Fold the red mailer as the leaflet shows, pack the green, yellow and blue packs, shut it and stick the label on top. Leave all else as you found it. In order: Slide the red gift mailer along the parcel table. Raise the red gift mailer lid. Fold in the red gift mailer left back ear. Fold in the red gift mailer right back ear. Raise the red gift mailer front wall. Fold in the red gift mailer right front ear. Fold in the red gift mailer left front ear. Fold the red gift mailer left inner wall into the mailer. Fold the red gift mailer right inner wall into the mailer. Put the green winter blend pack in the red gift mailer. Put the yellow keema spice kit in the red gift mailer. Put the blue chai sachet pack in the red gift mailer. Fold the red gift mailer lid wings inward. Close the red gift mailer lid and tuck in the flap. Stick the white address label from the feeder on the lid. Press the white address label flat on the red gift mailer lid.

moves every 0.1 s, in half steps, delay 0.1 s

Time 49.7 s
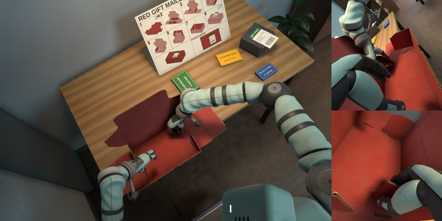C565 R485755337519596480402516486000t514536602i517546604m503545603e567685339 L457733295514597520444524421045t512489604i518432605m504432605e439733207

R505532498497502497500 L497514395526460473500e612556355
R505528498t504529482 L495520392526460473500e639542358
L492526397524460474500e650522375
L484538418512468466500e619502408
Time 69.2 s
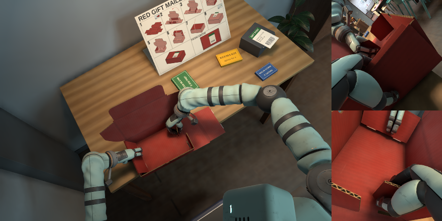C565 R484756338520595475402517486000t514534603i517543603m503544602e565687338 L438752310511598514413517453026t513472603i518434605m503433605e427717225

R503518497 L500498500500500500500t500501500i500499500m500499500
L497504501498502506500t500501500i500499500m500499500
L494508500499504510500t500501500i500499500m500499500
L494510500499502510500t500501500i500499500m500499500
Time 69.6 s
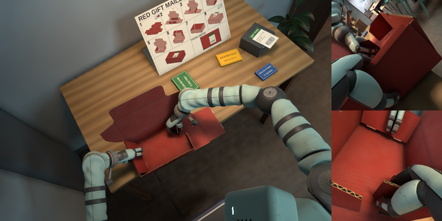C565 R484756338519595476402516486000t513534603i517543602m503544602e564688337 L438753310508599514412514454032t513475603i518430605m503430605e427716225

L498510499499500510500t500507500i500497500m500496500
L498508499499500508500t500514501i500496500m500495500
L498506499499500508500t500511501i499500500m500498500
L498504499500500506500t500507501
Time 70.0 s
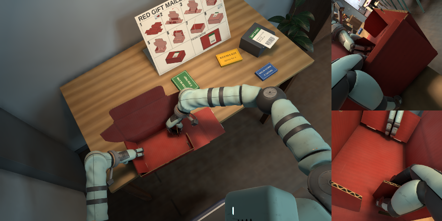C565 R484756338519595476402516486000t514534603i517543602m503544602e564688337 L438754310502599514411508455048t512485604i518424605m503424605e427717225

L498500499t500499500i500501500m500499500
L496498499499500502500t501488499i500507501m500503500
Lt502477495i500515500m500508499
L496500499499500502500t503470490i499523498m500512498
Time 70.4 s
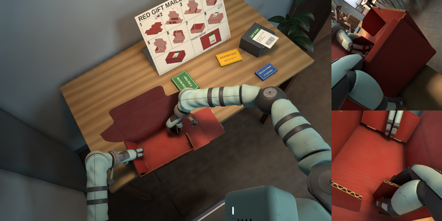C565 R483756338519595476402516486000t514534603i517543602m503544602e564688337 L437755310500599514411507455037t513476603i518426606m503426605e426716225

L496498499t502477490i499522497m500511498
L496496499t502483492i499522497m500509499
L496494499t502481491i500523496m500509499
L496494499501500498500t503477488i500528493m501515497
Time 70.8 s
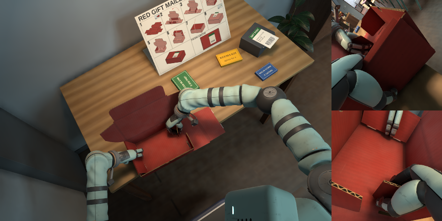C565 R483756338519595476402516486000t514534603i517543602m503544602e564688337 L437755310500599513411506455025t514468601i518430606m503430605e426716225

L496492499t503476488
Lt503475487i499528493m500515497
hold
Li499526493
hold
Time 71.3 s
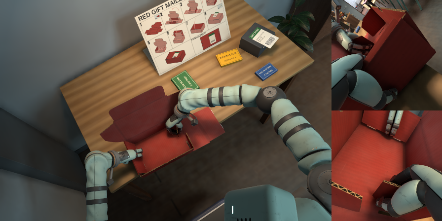C565 R483756338519595476402516486000t514534603i517543602m503544602e564688337 L437754310500599513411506455023t513468602i518432605m503432605e426716225

L496494499
L491492495499500502500
L487492493498500506500
L486492493497500508500
L484492492497500508500
L487492493498500506500
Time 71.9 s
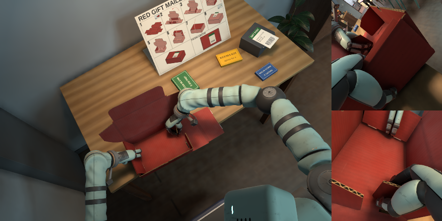C565 R483756337519595476402516486000t513534603i517543602m503545602e564688337 L435754309496599512411502454022t514466601i518432605m503432605e425715224

hold
hold
L498498499500500500500t503478488
L505500504501500498500t503480490i499524495m501513497
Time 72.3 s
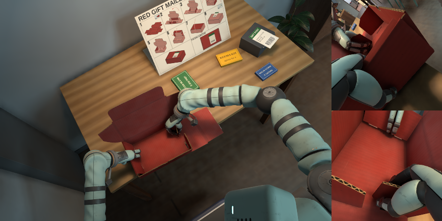C565 R483756337519595476402516486000t513534603i517543602m503545602e564688337 L435753309495599511411501454022t514466601i518432605m503432605e425715225

L509502505501500496500t502482491i499522495m501512497
R510518501499500497500 L512500508501500496500t501486494i499515497m500508498
L510498508t500494498i500504500m500501500
Lt500497499i500497501m500497501
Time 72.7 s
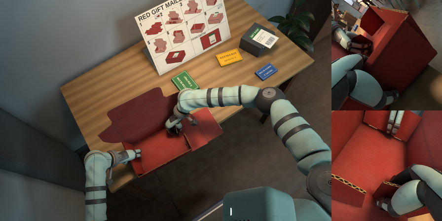C565 R483756337519595476402516486000t513534603i517543602m503545602e564688337 L436754310497599512411503454025t514472603i517435605m503435605e426715225

Lt500497498i501496500m500496500
Lt500497498i500496500m500496500
Lt500497499i500497500m500497500
Lt500503500i500494500m500494500
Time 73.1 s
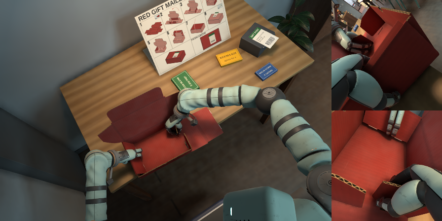C565 R483756337519595476402516486000t513534603i517543602m503545602e564688337 L436754310497599512411503454033t514475603i518429606m503429605e426715225

R510516501 Lt499513501i500494500m500494500
Lt499516501i500495500m500494500
hold
L505496498501500498500i500502500
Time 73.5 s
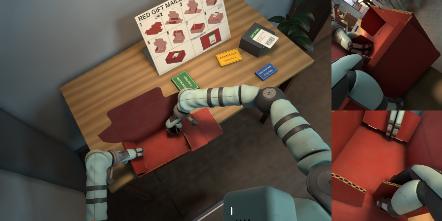C565 R483756337519595476402516486000t513534603i517543602m503545602e564688337 L437754310497599512411503455054t513489604i518422606m503422605e426715226

L514486484503494486500t500502500i500504500
L524476468505488474500t500494500i500502500m500501500
L527476459502478477500t501484498i500507501m500505500
L528482457495466485500t500505500i500503500
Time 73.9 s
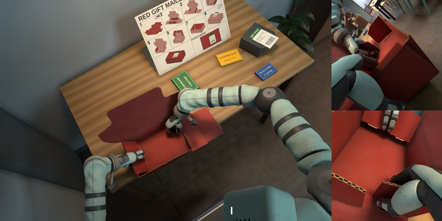C565 R483756337519595476402516486000t513534603i517543602m503545602e564688337 L441750304510598515417516446048t513485604i518425606m503423605e425718216

L525486460485456495500i500503500m500504500
L521488469478450501500t500513500i500501499
L518492479480446497500t500509500i500497500m500498500e496498465
L516494484486444493500t500504500i500497500m500499500e502506469
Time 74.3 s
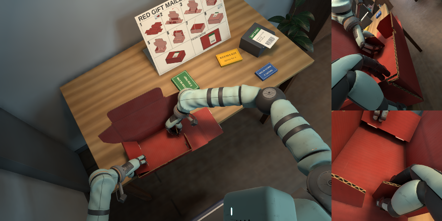C565 R483756337519595476402516485000t513534603i517543602m503545602e564688337 L446748296509600505448509415060t513497604i518426606m503423605e423717205

L514494490489444490500t500503500i500495500m500497500e504508476
L515494495489446488500i500497500e508508484
L516494502489446488500e510510495
L514494507491448490500t500498500i500502500m500499500e511514504
